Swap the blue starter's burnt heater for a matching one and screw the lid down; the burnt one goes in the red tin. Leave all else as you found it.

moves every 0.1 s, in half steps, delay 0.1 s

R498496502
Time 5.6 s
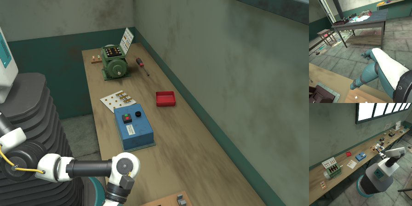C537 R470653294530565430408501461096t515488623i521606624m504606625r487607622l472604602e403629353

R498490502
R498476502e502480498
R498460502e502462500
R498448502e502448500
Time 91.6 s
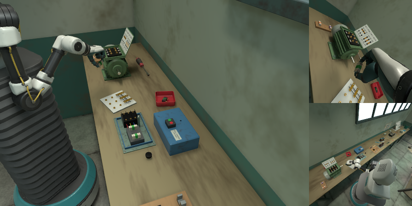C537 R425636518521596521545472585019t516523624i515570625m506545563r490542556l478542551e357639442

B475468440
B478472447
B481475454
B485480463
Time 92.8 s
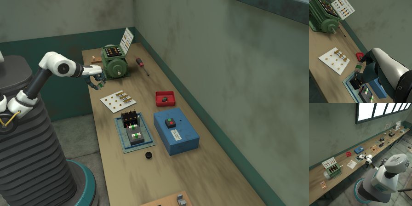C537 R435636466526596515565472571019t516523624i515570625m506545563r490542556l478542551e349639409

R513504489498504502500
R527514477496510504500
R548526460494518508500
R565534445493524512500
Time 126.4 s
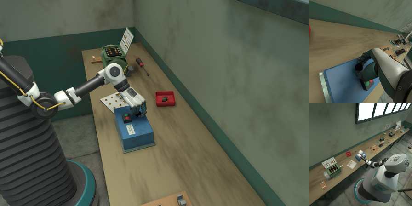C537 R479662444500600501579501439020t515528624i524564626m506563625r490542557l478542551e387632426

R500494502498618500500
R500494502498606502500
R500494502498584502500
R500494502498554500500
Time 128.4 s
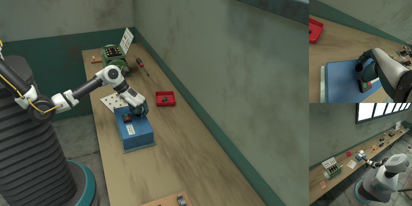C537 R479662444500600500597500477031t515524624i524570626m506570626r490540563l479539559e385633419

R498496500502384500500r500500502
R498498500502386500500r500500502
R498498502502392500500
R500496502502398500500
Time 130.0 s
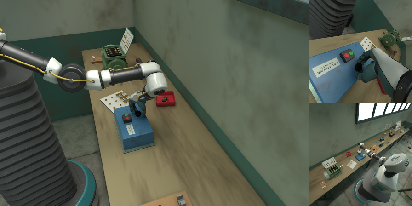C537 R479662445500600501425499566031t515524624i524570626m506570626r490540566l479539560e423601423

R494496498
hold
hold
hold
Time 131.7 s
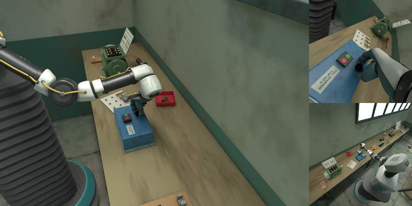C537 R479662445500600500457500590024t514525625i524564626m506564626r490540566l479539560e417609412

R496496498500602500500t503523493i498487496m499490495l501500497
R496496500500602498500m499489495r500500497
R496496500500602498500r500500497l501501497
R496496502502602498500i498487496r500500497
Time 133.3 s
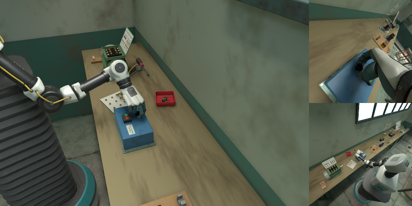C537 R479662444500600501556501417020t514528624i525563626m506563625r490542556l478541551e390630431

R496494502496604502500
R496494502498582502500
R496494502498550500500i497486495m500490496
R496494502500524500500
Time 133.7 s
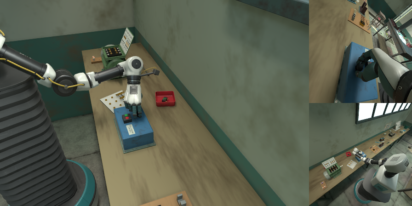C537 R479662444500600500494500400020t514528624i525563626m506563625r490543556l478541551e403618442

hold
hold
R496494502500498500500m500491496
R498494502500492500500t502510497i498494498m500496498
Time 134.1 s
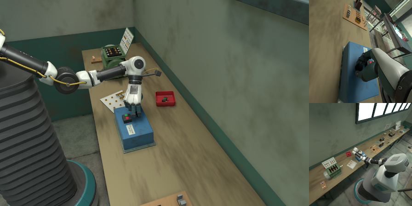C537 R479662444500600500488500401020t514528624i525563626m506563625r490543556l478541551e405615444

R498494502500484500500t500499500i500501500m500501500
R498494500500468500500t500498500i500502500m500502500
R498496500500450500500t500496500i500503500m500504500
R498498500500422500500t500496500i500503500
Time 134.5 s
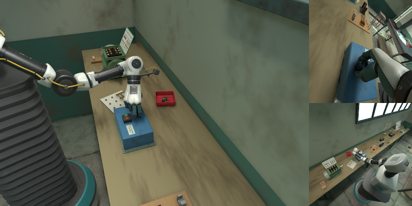C537 R479662445500600500503500400025t515526624i525566626m506566625r490543556l478541551e403618443

R496498500500398500500m500503500
R496498500500386500500t500499500i500503500r500498504l500499502
R496496500500382498500i499502499r500499504l500498505
R498496498500380498500r500498507l500499504
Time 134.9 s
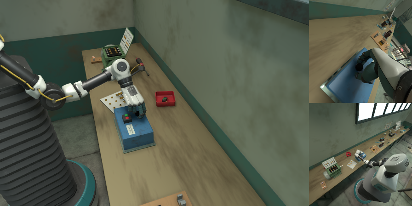C537 R479662445499600500566501425031t514523624i525569626m506569625r490542558l478541552e392628433

R498496500500380498500t501501500i499500500
R498496500500382500500r500500503l501500502
R498498502500382500500r500500502
R498498500500384500500r500500502l500500502
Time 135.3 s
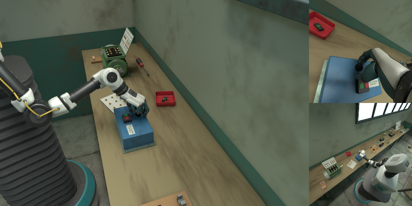C537 R479662444500600499600500497031t515524624i524570626m506569625r490541564l479540557e384633413

R498496500502386500500l500500502
R498496500502392502500r500500501
R500496502502398502500r500500501
R500496502502400502500l500499501
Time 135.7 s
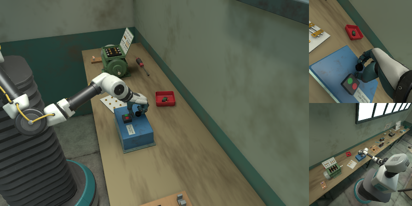C537 R478662444500600499574501568030t515524624i524570626m506569625r490540565l478540559e390626392

R500496500502402502500
R500496500502400502500
R500496500502398502500
R500496500500396500500
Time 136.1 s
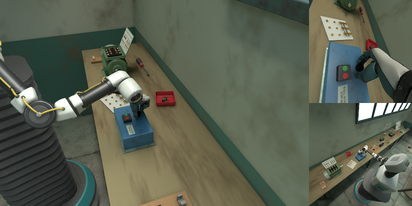C537 R479662444500600500514500599030t515524624i524570626m506569625r490540566l478539560e402617391

R498496502500398500500
R498496502500402500500
R496494502500410502500
R496494502500424500500
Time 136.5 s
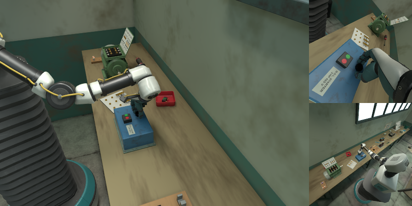C537 R479663444500600500448500586030t515524624i524570626m506569625r490540566l478539560e415610409

R494494500498446500500
R494494498498472500500
hold
hold
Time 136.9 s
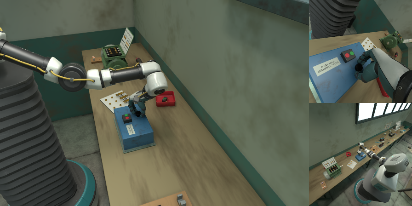C537 R479662445500600501424499565030t515524624i524570626m506569625r490540566l478539560e423600424

hold
R496498502498508500500t500504500i500494500m500495500
R496496502500516500500
R496496500500534500500t500504500i500494500m500495500
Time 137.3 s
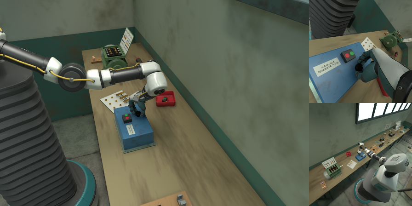C537 R479662445500600500426500568026t515526624i524567626m506567626r490540566l478539560e423600424

R496496498500550498500t500499500i500499500m500495500
R496498498500572498500m500495500
R496498498500590500500t501505499i499495499m500498499
R496496498500600500500t501514497i499491498m500495497r500500498l501501498
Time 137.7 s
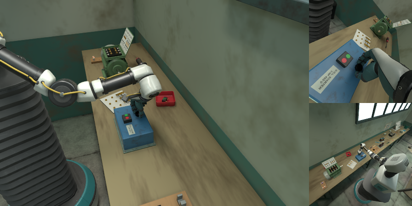C537 R479662445500600500457500590024t515525624i524565626m506563626r490540566l478539560e416609412

R496496498500604500500t502521494i498488496m500491495r500500497
R496496500502602500500t503521494i498488496m500489495r500500497l501501497
R496496500502602498500r500500497
R496496500500602498500r500500497l500500498
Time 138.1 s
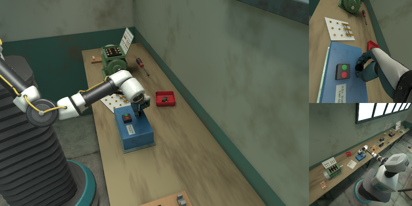C537 R479662445499600500525500597020t513528624i524563626m506564625r490540563l479540557e403617393

R496496502500602498500r500500497l500500498
R496496502500604500500t505520494r500500497l500500498
R496496502500608498500
R498498500498612498500r500501497l500501498
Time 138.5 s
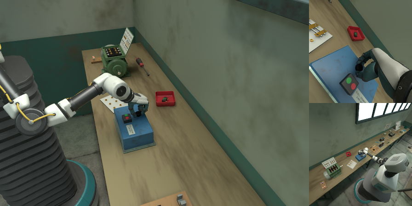C537 R479662444499600500581500558020t513528624i524563626m506564625r490540560l479540554e391624391

R496496502498614500500
R498496502498618500500
R498498502498618500500r499501499l500501498
R498498502498620500500
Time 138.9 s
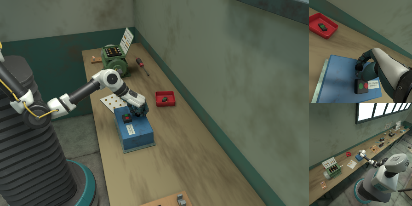C537 R479662444500600501599500484020t514528624i524564626m506564625r490541557l478541552e384633410

R498496502498622500500
R498496502498620500500i498487496r500501499
R498496502498620502500
R498496502498618502500
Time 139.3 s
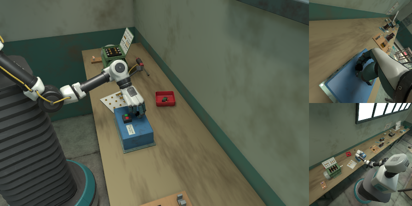C537 R479662444501600501555501417020t515528624i524564626m506563625r490542556l478542551e390629431

R498496502496602502500
R498496502496582502500
R498496502498552502500
hold
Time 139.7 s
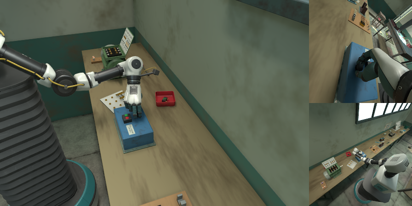C537 R479662444500600500494500400020t514528624i525563626m506563625r490543556l478542551e403618442

R498496502500506500500
hold
hold
R498496500500494500500t503514496i498491497m500493497
R498496500500484500500t501504499i499497499m500498499
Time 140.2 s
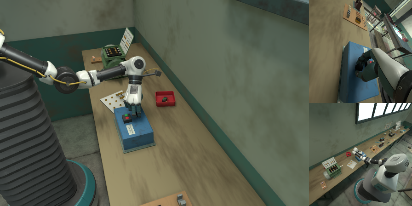C537 R479662444500600500488500401020t514528624i525563626m506563625r490543556l478542551e406615444

R498496502500468500500t500499500i500501500m500501500
R498496502500448500500t500497500i500503500m500504500
R498496502500422500500t500496500i500504500m500504500
R498498500500398500500m500503500
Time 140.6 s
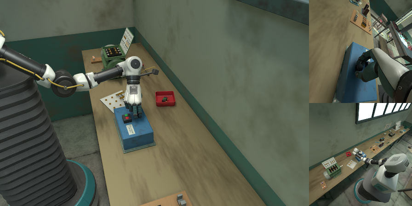C537 R479662445500600500509500400024t514526624i525566626m506566625r490543556l478542551e401620441

R496498500500386498500t500499500m500502500
R496496498500382498500i500502500r500498503l500499501
R496496498500382498500m500501500r500498506l501498505
R498496500500382500500i499501500r500498506l500499504
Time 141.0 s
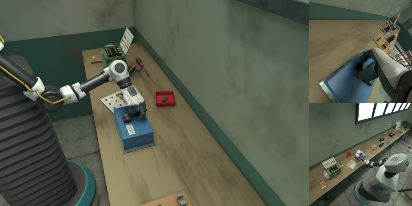C537 R479662445500600500574500432030t514524624i525569626m506569625r490542557l478542551e388631429

R498498500500382500500r500500503l500499503
R498496502500382500500r500500502l501498503
R498498500500384500500r500500502
R498496502502386500500r500500502l501499502
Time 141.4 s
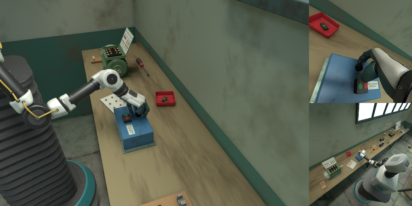C537 R479662444500600499600500507031t514524624i524570626m506570625r490540562l478539556e385632407

R498498500502392502500r500500502
R498496500502396502500r500500502l500500501
R500496500502402502500
R500496500502402502500l500501501
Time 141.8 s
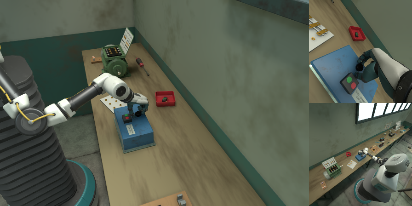C537 R478663444500600499568501574031t514524624i524570626m506570625r490540565l479538558e393623390

R500496500502400502500
R500496500502398502500l500501501
R500496502500394500500
R500496502500398500500
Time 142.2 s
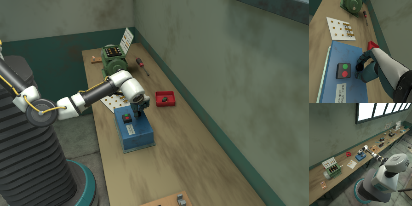C537 R479663444500600500505500600031t514524624i524570626m506570625r490540566l479539559e405616395

R498494502500402500500
R496494502500412502500
R496494502500426502500
R494494500498446500500
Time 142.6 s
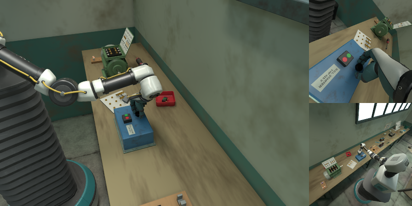C537 R479663445500600501442500582031t514524624i524570626m506570625r490540566l479539560e418607415

R494494498498472500500
hold
hold
hold
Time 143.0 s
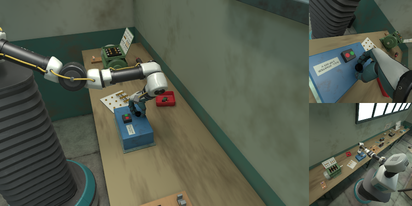C537 R479662445500600501424499565031t514524624i524570626m506570625r490540566l479539560e423599424

R494496502498506500500t501504500i500494500m500495500
R496496502498516500500t501505500
R496496500500532500500i500493499m500495500
R496496498500550498500t500499500i500498499m500495500
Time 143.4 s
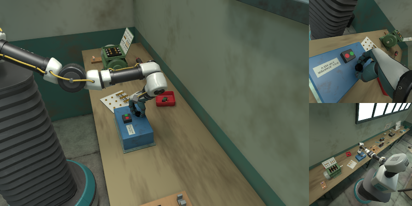C537 R479663445500600500427500569025t515526624i524566626m506566625r490540566l479539560e422601423

R496496498500574498500m500495500
R496496498500592500500t501513497i499492498m500494497r500500499l500500499
R496496498502600500500t503527491i498486496m499488494r500500497l500500497
R496496498502602500500t505536485i497481493m499483491l501500497
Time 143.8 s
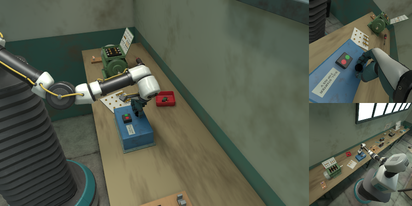C537 R479662445500600499465501594022t514527624i524564625m506563626r490540566l479539559e413612407

R496496500502602500500i497481493r500500497
R496496502500602500500i497480493m499482491r500500497l501501498
R496496502500600498500l501501498
R496496502500602498500r500500497l500500498
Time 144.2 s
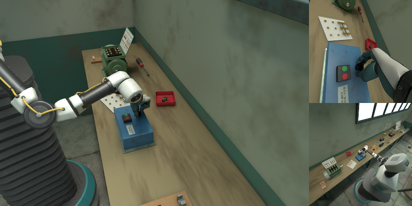C537 R479663444499600500533500594019t513529624i525563625m505563625r490540562l479540556e400618390

R496496502500604498500m501483492l500500498
R498496502500608498500r500501497l500500498
R498496502498612500500
R496496502498614500500t508533486r500501498l500501498
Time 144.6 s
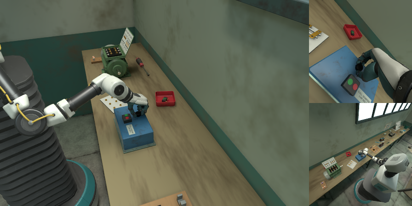C537 R479663444500600501587500550019t512529624i525563625m505563625r490540559l479540553e389627394

R498496502498618500500
R498496502498620500500
R498496502498620500500i495480492r499501499l500501499
R498496502498622500500
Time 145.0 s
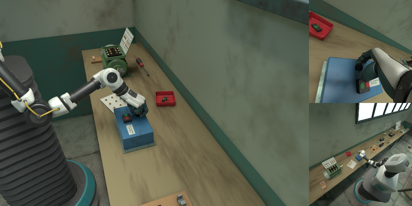C537 R479663444500600501597501474019t514529624i525563626m506563625r490541557l478541551e384633416

R498498502496620502500
R498496502498620502500
R498496502498618502500
R498496502498604500500
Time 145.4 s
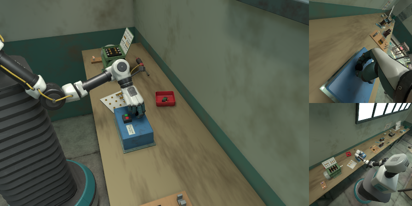C537 R479663444500600501547501412019t515529624i524563626m506563625r490542556l478542551e393627435

R498496502498580502500
R498496502498552502500
hold
hold
